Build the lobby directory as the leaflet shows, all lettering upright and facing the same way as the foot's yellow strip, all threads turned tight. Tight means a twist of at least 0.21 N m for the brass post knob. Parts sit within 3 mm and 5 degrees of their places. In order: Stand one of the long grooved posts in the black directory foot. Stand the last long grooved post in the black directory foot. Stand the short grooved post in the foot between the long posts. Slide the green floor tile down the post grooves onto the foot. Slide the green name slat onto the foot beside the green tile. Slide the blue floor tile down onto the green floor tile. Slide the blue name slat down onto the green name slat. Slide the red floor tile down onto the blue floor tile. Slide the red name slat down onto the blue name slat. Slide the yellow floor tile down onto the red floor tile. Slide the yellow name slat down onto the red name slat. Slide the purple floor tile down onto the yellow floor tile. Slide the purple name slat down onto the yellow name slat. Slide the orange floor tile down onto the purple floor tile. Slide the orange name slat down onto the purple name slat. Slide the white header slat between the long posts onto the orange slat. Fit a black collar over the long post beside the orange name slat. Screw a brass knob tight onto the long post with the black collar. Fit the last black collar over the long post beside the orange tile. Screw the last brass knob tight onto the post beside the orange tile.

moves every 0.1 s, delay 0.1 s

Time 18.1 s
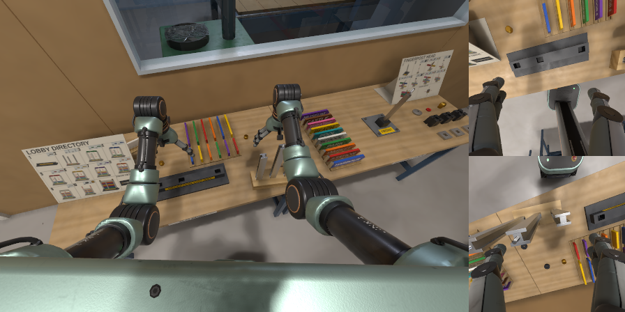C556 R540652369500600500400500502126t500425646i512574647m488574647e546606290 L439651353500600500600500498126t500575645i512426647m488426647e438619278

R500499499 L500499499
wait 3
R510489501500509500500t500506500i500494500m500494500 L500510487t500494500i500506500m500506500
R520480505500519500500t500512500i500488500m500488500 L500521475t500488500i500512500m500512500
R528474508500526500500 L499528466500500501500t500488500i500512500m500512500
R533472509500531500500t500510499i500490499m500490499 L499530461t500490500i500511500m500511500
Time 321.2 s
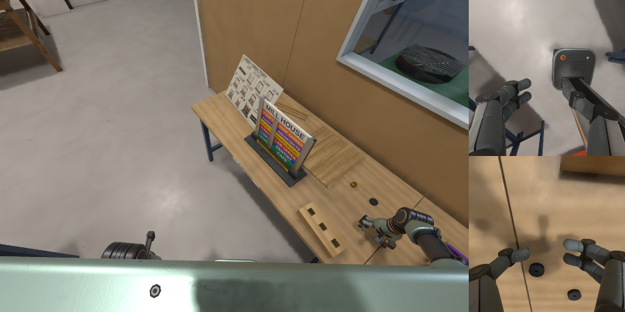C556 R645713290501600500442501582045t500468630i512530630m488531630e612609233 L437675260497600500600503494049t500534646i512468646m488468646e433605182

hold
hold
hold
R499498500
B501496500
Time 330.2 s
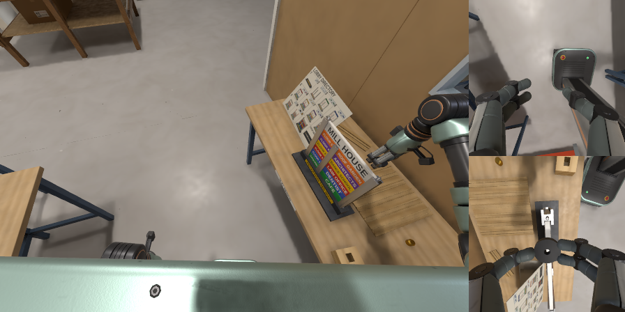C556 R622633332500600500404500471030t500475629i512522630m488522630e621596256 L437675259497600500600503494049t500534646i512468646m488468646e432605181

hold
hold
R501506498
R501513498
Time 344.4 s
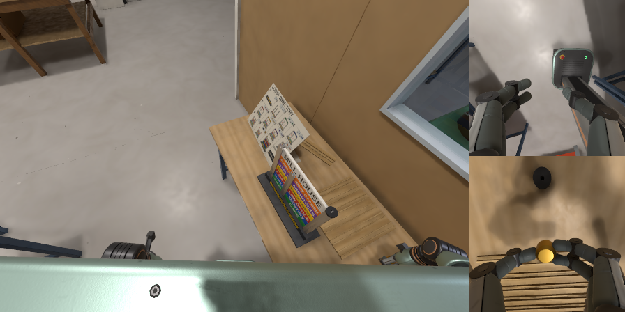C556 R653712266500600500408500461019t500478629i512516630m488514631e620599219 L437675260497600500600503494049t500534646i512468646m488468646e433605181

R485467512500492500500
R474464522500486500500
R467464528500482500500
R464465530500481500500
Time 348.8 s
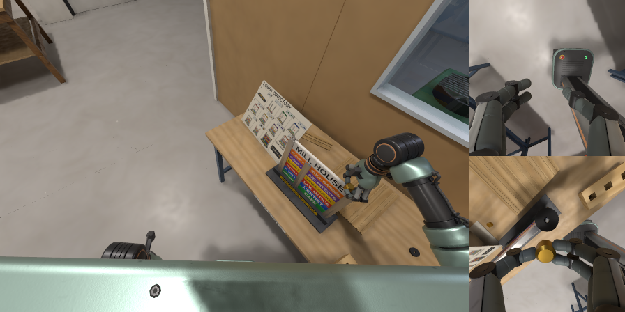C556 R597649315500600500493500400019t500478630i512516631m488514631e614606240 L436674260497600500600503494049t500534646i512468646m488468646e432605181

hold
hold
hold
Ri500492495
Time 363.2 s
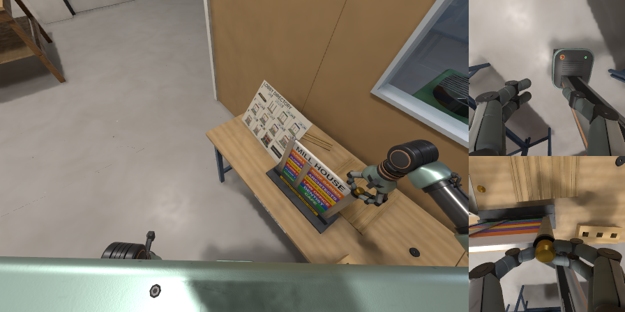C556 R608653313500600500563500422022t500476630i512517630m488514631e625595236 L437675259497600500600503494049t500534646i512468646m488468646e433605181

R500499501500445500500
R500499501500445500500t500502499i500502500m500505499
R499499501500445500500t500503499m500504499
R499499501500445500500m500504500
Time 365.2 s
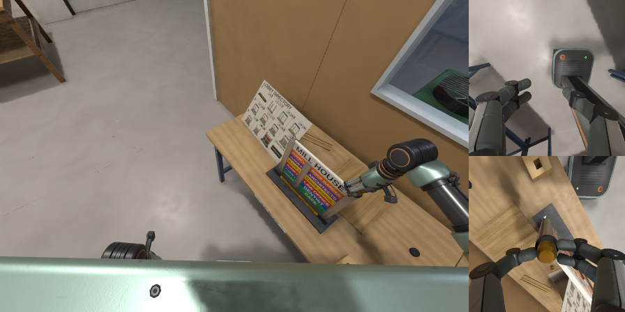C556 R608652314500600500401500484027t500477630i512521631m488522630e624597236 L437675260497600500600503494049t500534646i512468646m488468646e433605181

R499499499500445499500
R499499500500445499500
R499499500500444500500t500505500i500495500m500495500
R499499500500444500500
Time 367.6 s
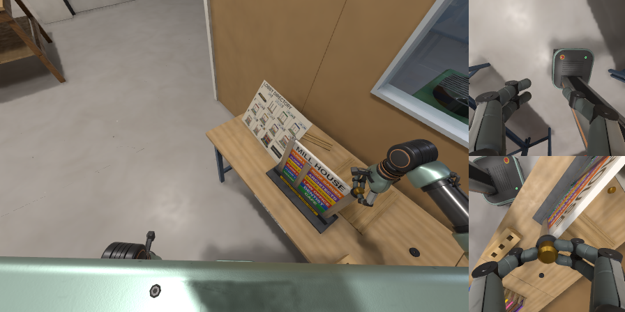C556 R608653314500600500534500594020t500481629i512518630m488518630e624596236 L437675260497600500600503494049t500534646i512468646m488468646e433605181

R498499500500556500500
R499499500500556500500
R499499500500556500500
R499499500500555500500
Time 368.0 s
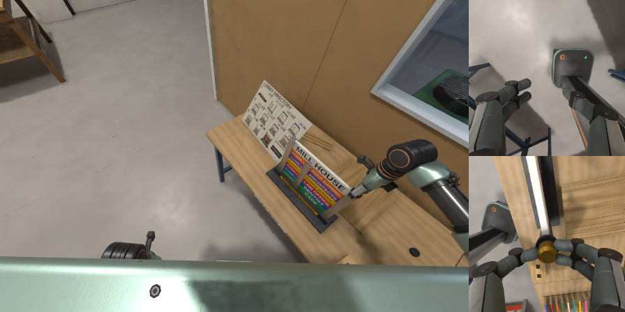C556 R608653314500600500593500537020t500481629i512518630m488518630e624596236 L437675260497600500600503494049t500534646i512468646m488468646e433605181

R499499500500554500500
R499499500500555500500
R499499500500555500500
R499499500500554500500
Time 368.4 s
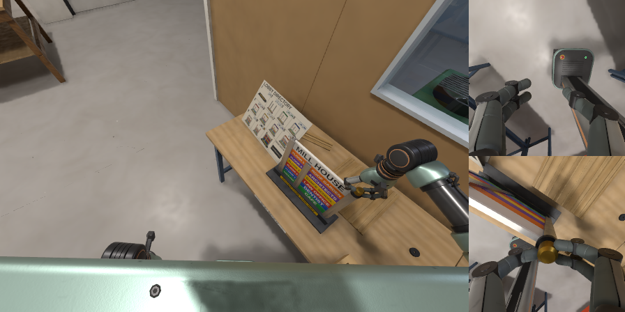C556 R608653314500600500590500456020t500481629i512518630m488518630e624597236 L437675260497600500600503494049t500534646i512468646m488468646e433605181

R499499500500545500500
R499499500500523500500
hold
hold
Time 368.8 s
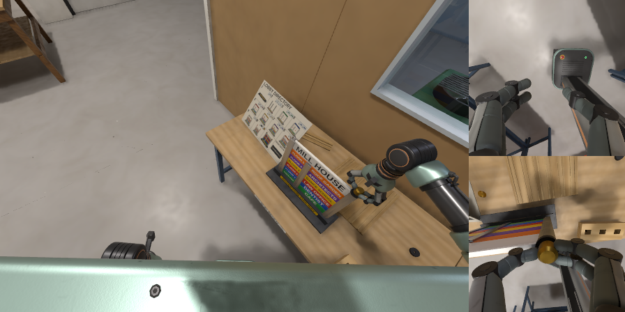C556 R608653314500600500548500412020t500481629i512518630m488518630e623597237 L437675260497600500600503494049t500534646i512468646m488468646e433605181

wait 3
Rt500503499i500497499m500497499
Rt500501500i500499500m500499500
Rt500499500i500501500m500501500
Rt500497500i500503500m500503500
hold
hold
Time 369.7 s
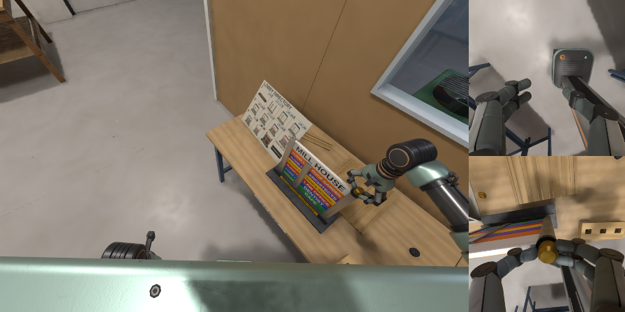C556 R608653314500600500548500412023t500479630i512519631m488519631e623597237 L437675260497600500600503494049t500534646i512468646m488468646e433605181

hold
hold
R499499499500490500500
R499499499500468500500
R499499499500451500500
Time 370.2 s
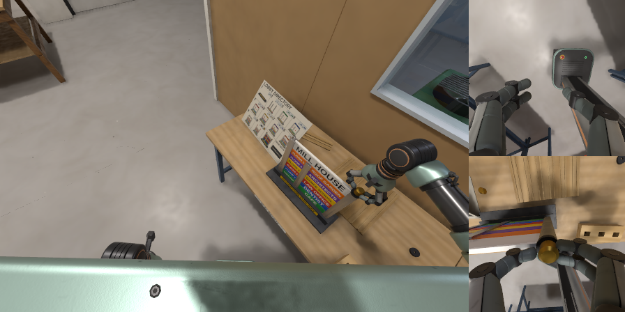C556 R608653314500600500559500419026t500477630i512521631m488521630e623597236 L437675260497600500600503494049t500534646i512468646m488468646e433605181

R499499499500445500500i500501500
R499499499500445500500
R499499499500445500500
R499499499500446500500m500501500
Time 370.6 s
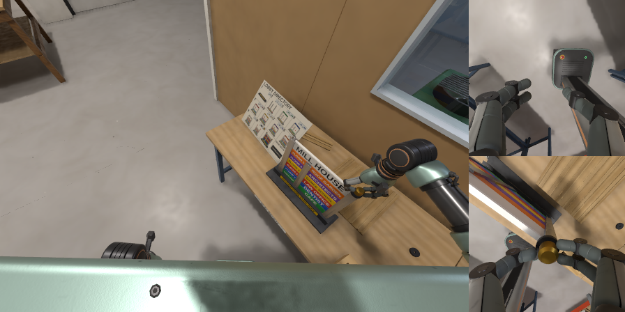C556 R608653314500600500599500488027t500477629i512521631m488521630e623597236 L437675260497600500600503494049t500534646i512468646m488468646e433605181

R499499499500445500500
R499499499500446500500
R499499499500445500500
R499499499501445500500
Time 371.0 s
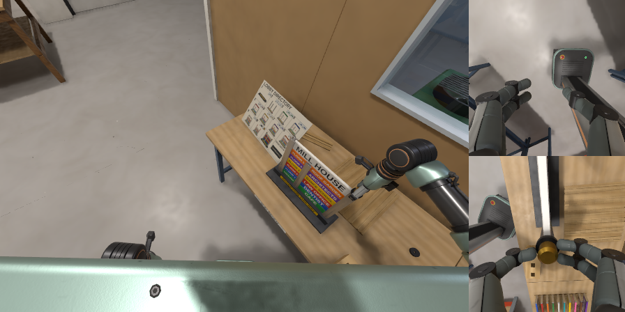C556 R608653314500600500576500565027t500477629i512522631m488522630e623597236 L437675260497600500600503494049t500534646i512468646m488468646e433605181

R500499499501445500500
R500499499500444500500
R500498500500444500500
R500498500500445500500
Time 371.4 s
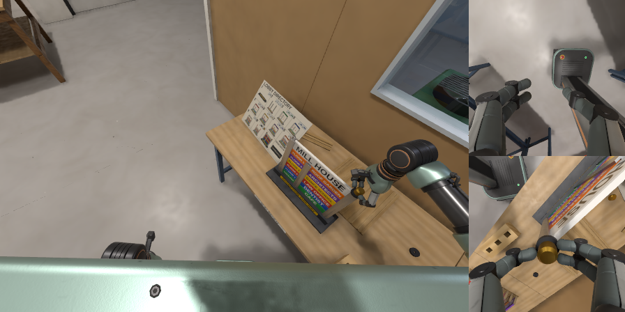C556 R608653314500600500514500599027t500477629i512522631m488522630e624596236 L437675260497600500600503494049t500534646i512468646m488468646e433605181

R500499500500446499500
R500499500500445499500
R499499500500445500500
R499499500500445500500
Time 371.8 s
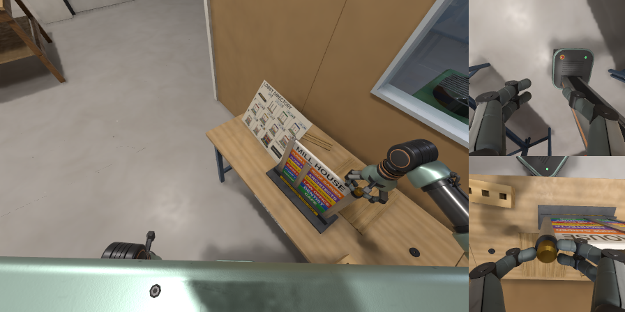C556 R608653314500600500428500570027t500477629i512522631m488522630e624596236 L437675260497600500600503494049t500534646i512468646m488468646e433605181

R499499500500445500500
R499499500500444500500
R499499500500444500500
R499499500500446500500
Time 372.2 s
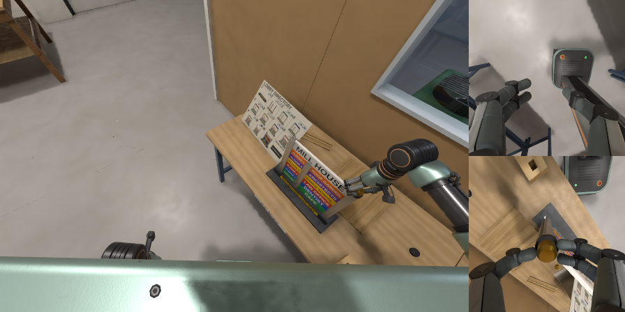C556 R608653314500600500400500493027t500477629i512522631m488522630e624596236 L437675260497600500600503494049t500534646i512468646m488468646e433605181

R499499499500446500500
R499499499500445499500
R499499500500446499500
R498499500500445500500t500505500i500495500m500495500
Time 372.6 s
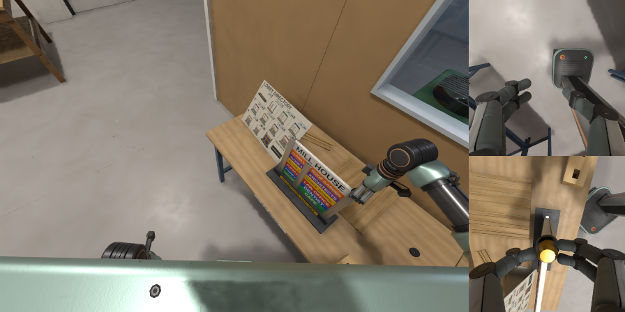C556 R608652314500600500437500422027t500477629i512522631m488522630e624597236 L437675260497600500600503494049t500534646i512468646m488468646e433605181

R498500500500445500500
R499500500500466500500t500505500i500495500m500495500
R500499500500510500500t500499500i500499500m500499500
R500499499500542500500t500501498i500497498m500499499
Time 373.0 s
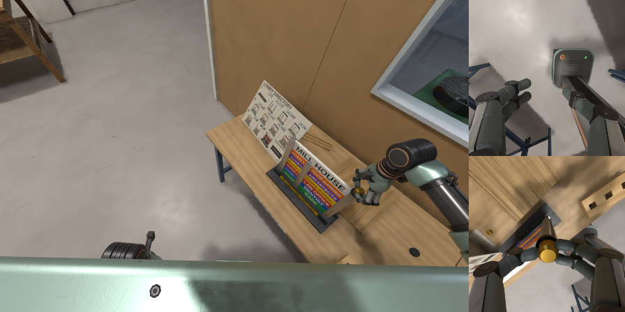C556 R608653314500600500489500401021t500481630i512519631m488518631e623597237 L437675260497600500600503494049t500534646i512468646m488468646e433605181

R500499499500553500500t500503497i500496497m500497498
R499499499500556500500t500506497i500495497m500496498
R499499499500556500500
R499499499500554500500t500506498i500495498m500495498
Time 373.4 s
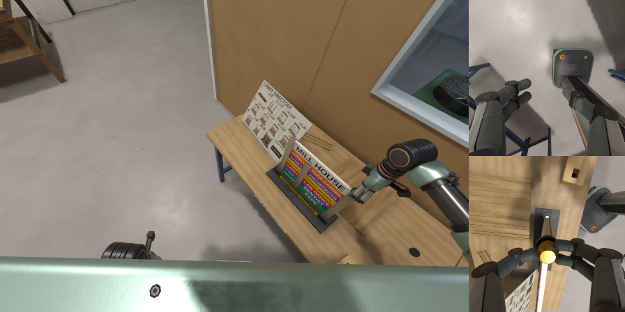C556 R608653314500600500422500438020t500480629i512518630m488518630e623597236 L437675260497600500600503494049t500534646i512468646m488468646e433605181

R499499499500556500500
R499499499500555500500
R499499499500555500500
R499499499500555499500
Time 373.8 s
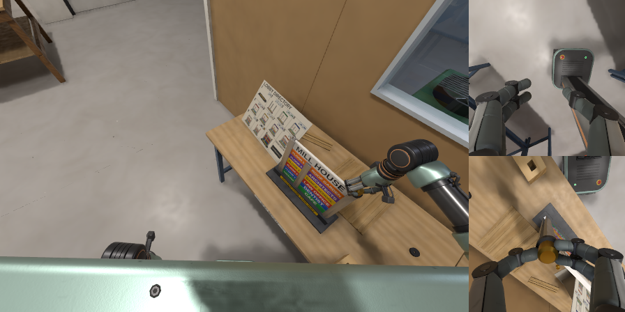C556 R608653314499600500401500517020t500481629i512518630m488518630e624596236 L437675260497600500600503494049t500534646i512468646m488468646e433605181

R499499499500554499500
R498499499500555500500
R498499499500555500500
R499499499500555500500
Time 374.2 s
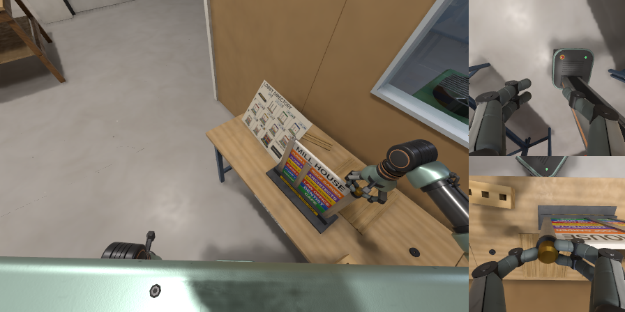C556 R608653314500600500445500584020t500481629i512518630m488518630e624596236 L437675260497600500600503494049t500534646i512468646m488468646e433605181

R499499500500556500500
R498499500500555500500
R498499500500555500500
R498499500500554500500
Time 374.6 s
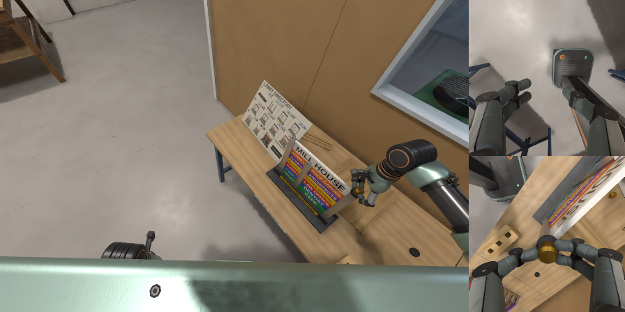C556 R608653314500600500526500596020t500481629i512518630m488518630e624597236 L437675260497600500600503494049t500534646i512468646m488468646e433605181

R499499500500554500500
R499499500500555500500
R499499500500554500500
R498499500500555500500
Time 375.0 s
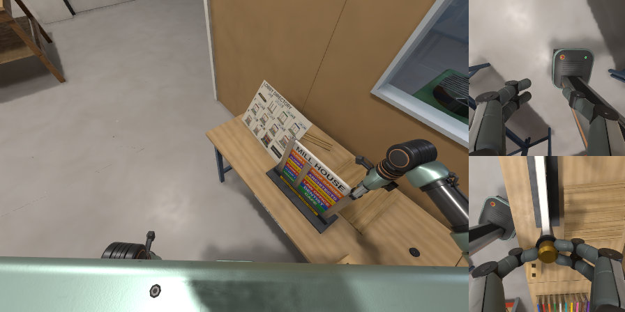C556 R608653314500600500589500546020t500481629i512518630m488518630e623597236 L437675260497600500600503494049t500534646i512468646m488468646e433605181

R499499500500555500500
R499499500500555500500
R499499500500554499500
R499499500500556499500
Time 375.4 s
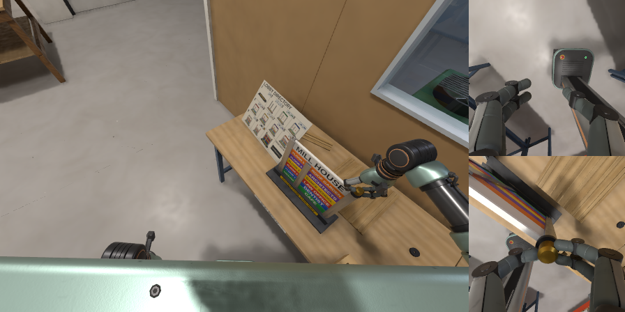C556 R608653314500600500594500465020t500481629i512518630m488518630e623597236 L437675260497600500600503494049t500534646i512468646m488468646e433605181

R499499500500555500500
R500499500500545500500
R500499500500522500500
R499499499
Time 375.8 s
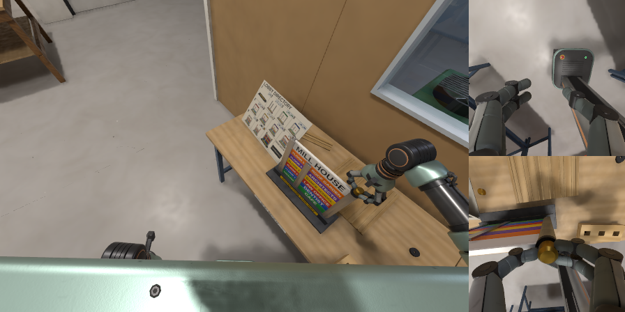C556 R608653314500600500549500413020t500481629i512518630m488518630e623598237 L437675260497600500600503494049t500534646i512468646m488468646e433605181

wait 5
Rt500503499i500497499m500497499
Rt500501500i500499500m500499500
Rt500499500i500501500m500501500
Rt500497500i500503500m500503500
R499499500
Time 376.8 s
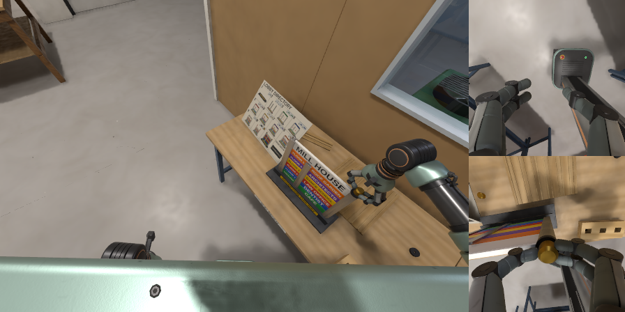C556 R608653314500600500548500412022t500480629i512519631m488519631e623598237 L437675260497600500600503494049t500534646i512468646m488468646e433605181

hold
hold
hold
R499499499500492500500
R499499499500471500500
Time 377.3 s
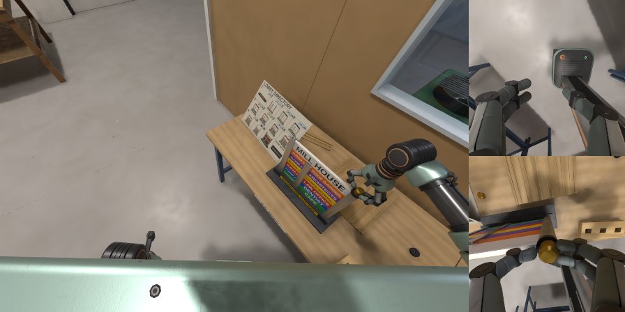C556 R608653314500600500547500412026t500478629i512521631m488521631e623598237 L437675260497600500600503494049t500534646i512468646m488468646e433605181

R499499499500452500500
R499499499500445500500
R499499499501446500500
R499499499501445500500
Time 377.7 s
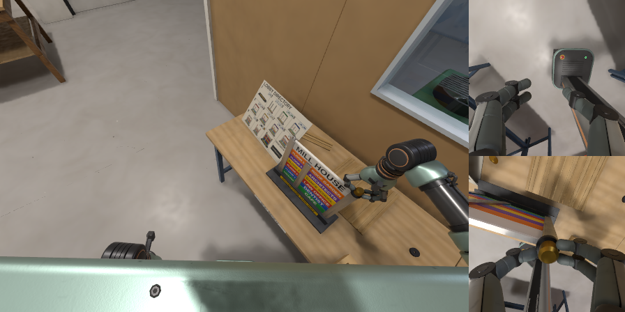C556 R608653314500600500589500455026t500478629i512521631m488521631e623598237 L437675260497600500600503494049t500534646i512468646m488468646e433605181

R499499499500445500500
R499499499500445500500m500501500
R499499499500445500500
R499499499500445500500
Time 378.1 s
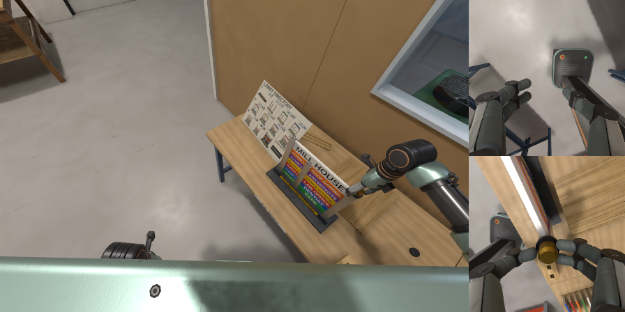C556 R608653314500600500594500535026t500478629i512521631m488521631e624597236 L437675260497600500600503494049t500534646i512468646m488468646e433605181

R499499499500446500500
R500499499500446500500
R500499499500445500500
R500499499500445500500
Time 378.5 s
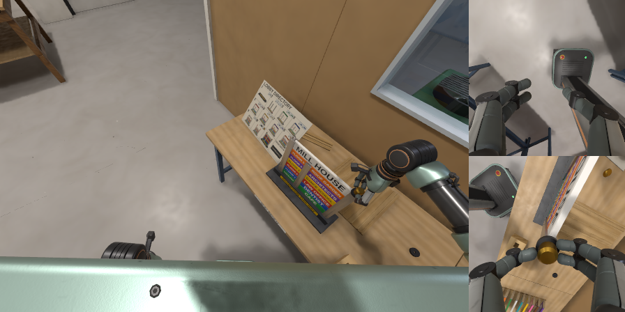C556 R608653314500600500536500593027t500477629i512521631m488522631e624596236 L437675260497600500600503494049t500534646i512468646m488468646e433605181

R500499500500444500500
R500499500500446500500
R499499500500445500500
R499499500500445500500
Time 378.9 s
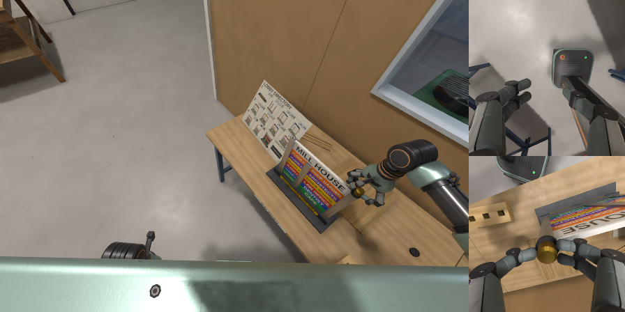C556 R608653314500600500456500590027t500477629i512521631m488522631e624596236 L437675260497600500600503494049t500534646i512468646m488468646e433605181

R499499500501445500500
R500499500501445500500
R500499500500444499500
R499499500500444499500
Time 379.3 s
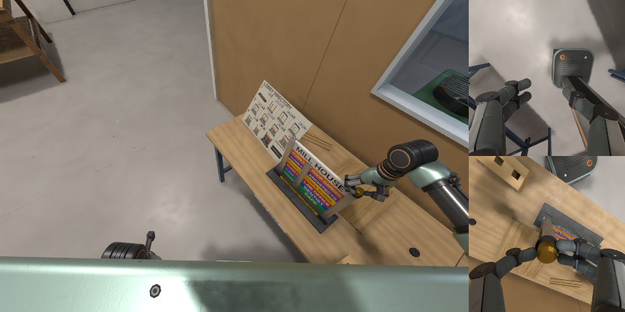C556 R608653314499600500404499528027t500477629i512521631m488522631e624596236 L437675260497600500600503494049t500534646i512468646m488468646e433605181

R498499500500446500500
R499499500500446500500
R499499500500445500500
R499499500500444500500
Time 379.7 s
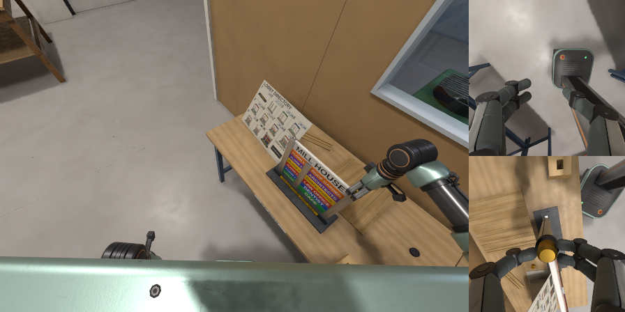C556 R608653314500600500415500448027t500477629i512521631m488522631e624597236 L437675260497600500600503494049t500534646i512468646m488468646e433605181

R499499500500445500500t500505500i500495500m500495500
R498499499500446500500
R498499499500463500500i500495500m500495500
R499499499500505500500t500499500i500499500m500499500
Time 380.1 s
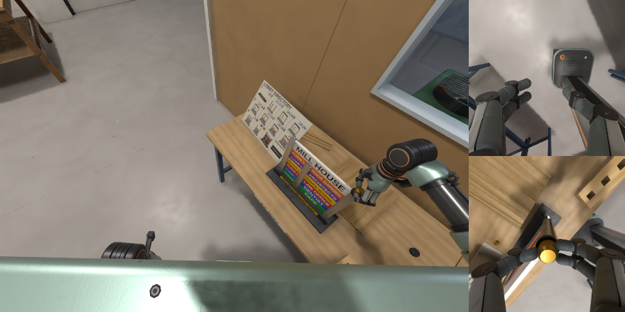C556 R608653314500600500482500402021t500480629i512519631m488519631e623597237 L437675260497600500600503494049t500534646i512468646m488468646e433605181

R500499500500540500500t500501499i500498499m500498499
R500500500500553499500t500504497i500496497m500496498
R499499499500555499500t500506496i500495497m500495497
R499499499500554500500t500506497m500496498
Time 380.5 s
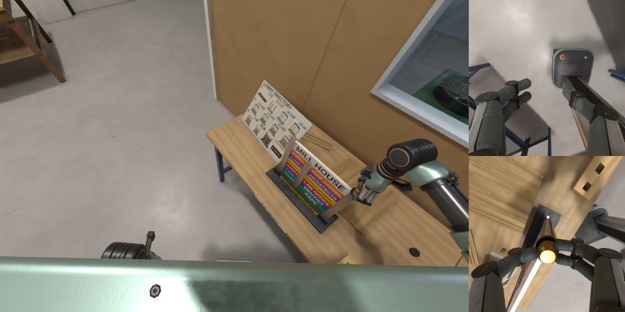C556 R608653314500600500446500416021t500480629i512518631m488518631e623597237 L437675260497600500600503494049t500534646i512468646m488468646e433605181

R500499499500556500500t500506498i500494498m500495498
R499498499500555500500
R499499499500554500500
R499499499500555500500
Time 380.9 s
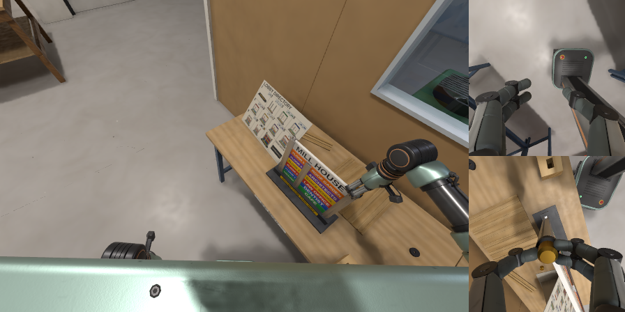C556 R608653314500600500401500483020t500481629i512517631m488518631e624597236 L437675260497600500600503494049t500534646i512468646m488468646e433605181

R499499499500555500500
R499499499500555499500
R499499499500556499500
R498499499500556500500
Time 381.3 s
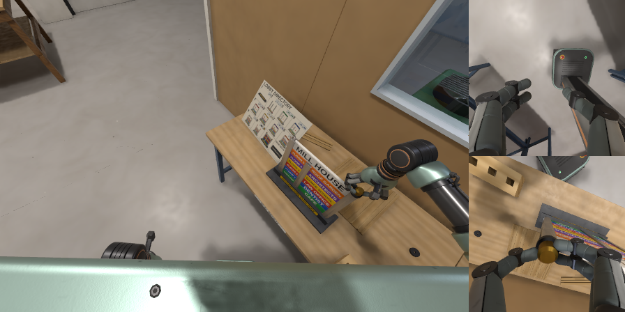C556 R608653314500600500421500561020t500481629i512517631m488518631e624597236 L437675260497600500600503494049t500534646i512468646m488468646e433605181

R498499499500554500500
R499499499500555500500
R499499500500554500500
R498499500500554500500
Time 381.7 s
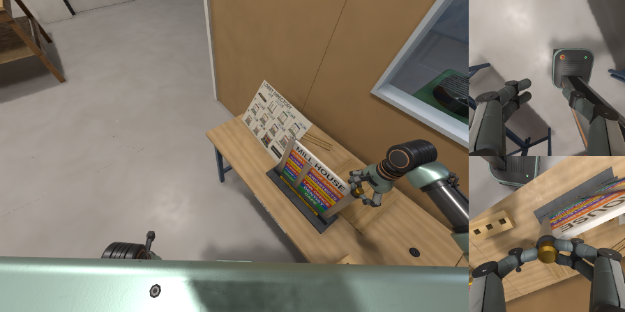C556 R608653314500600500483500599020t500481629i512517631m488518631e624597236 L437675260497600500600503494049t500534646i512468646m488468646e433605181

R498499500500555500500
R498499499500554500500
R499499500500554500500
R499499500500556500500
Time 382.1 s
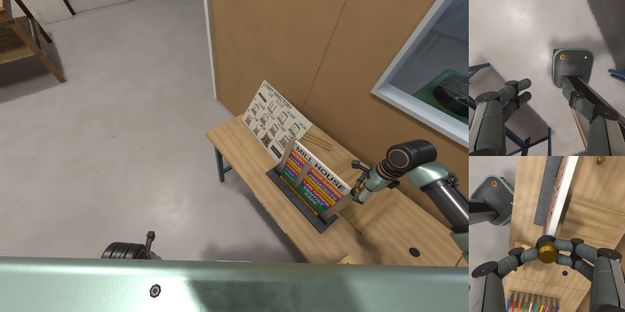C556 R608653314500600500568500573020t500481629i512517631m488518631e623597236 L437675260497600500600503494049t500534646i512468646m488468646e433605181

R499499500500555500500
R499499500500555500500
R499499500500555500500
R499499500500555500500
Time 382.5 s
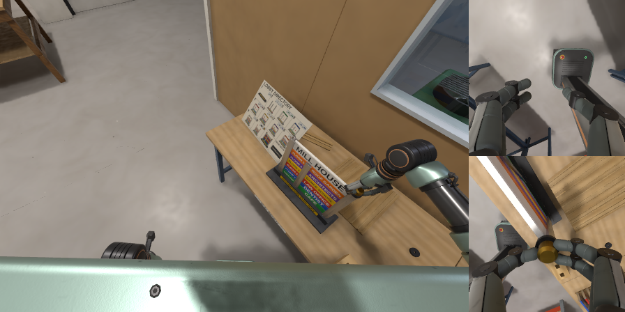C556 R608653314500600500600500497020t500481629i512517631m488518631e623597236 L437675260497600500600503494049t500534646i512468646m488468646e433605181

R499499500500556500500
R499499500500556500500
R499499500500546500500
R499499500500525500500
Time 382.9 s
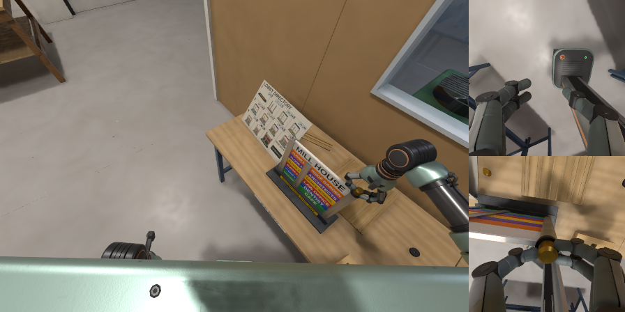C556 R608653314500600500565500424020t500481629i512517631m488518631e623597236 L437675260497600500600503494049t500534646i512468646m488468646e433605181

R499499500500508500500
hold
hold
hold
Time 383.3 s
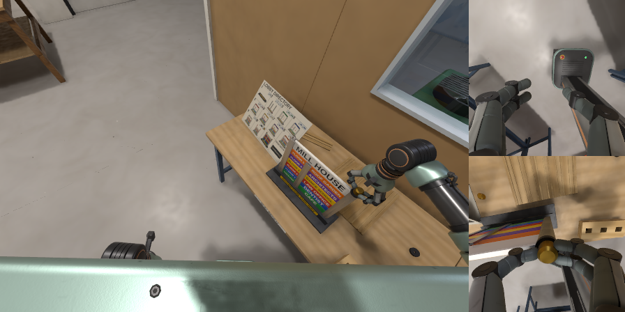C556 R608653314500600500547500412020t500481629i512517631m488518631e623598237 L437675260497600500600503494049t500534646i512468646m488468646e433605181

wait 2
Rt500505498i500496498m500496498
Rt500502499i500499499m500499499
R499499499t500499500i500501500m500501500
Rt500498500i500502500m500502500
Rt500497500i500503500m500503500
Rt500497500
Rt500498500
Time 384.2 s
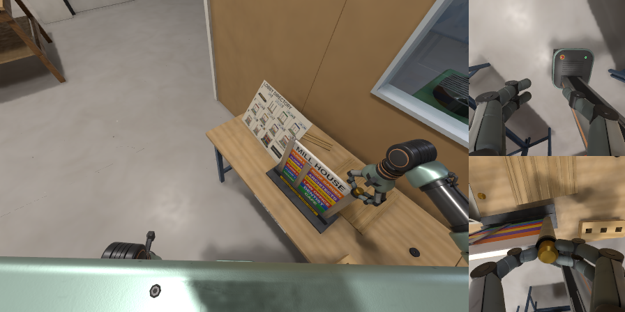C556 R608653314500600500547500412023t500479629i512519631m488520631e623597236 L437675260497600500600503494049t500534646i512468646m488468646e433605181

hold
R499499500500496500500
R499499499500477500500
R499499499500457499500i500501500
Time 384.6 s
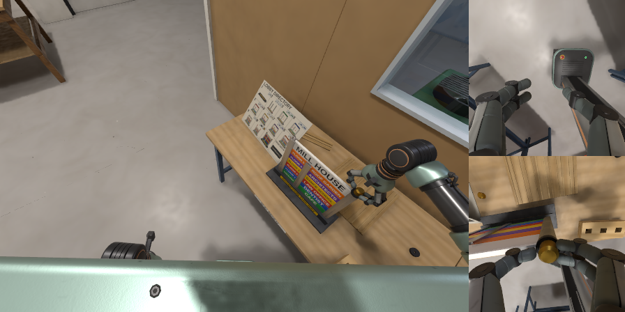C556 R608653314500600500549500413027t500477629i512521631m488521631e623597236 L437675260497600500600503494049t500534646i512468646m488468646e433605181

R499499499500448499500
R498499499500446500500
R499499499500444500500t500501500
R499499499500445500500
